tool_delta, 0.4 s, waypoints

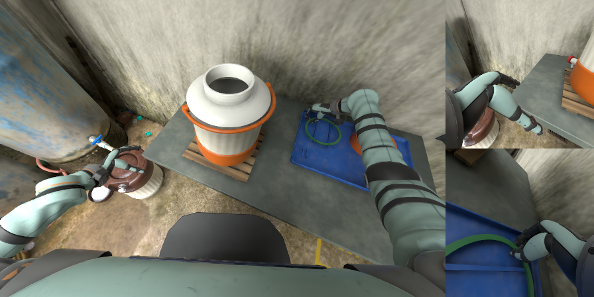R 408 542 464, 0 100 0, -59 0 81, 4, tips 13 31 104, 18 48 105, 3 48 105. L -289 460 224, 63 72 30, 43 0 -90, 81, tips 13 11 103, 18 -88 104, 3 -90 105. Base. Camera 1339, -1 87 50, 100 1 0

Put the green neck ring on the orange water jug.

R500500494500500500496t501509497i499494498m500497498 L500501499t500499499i500498500m500500500 B501499500
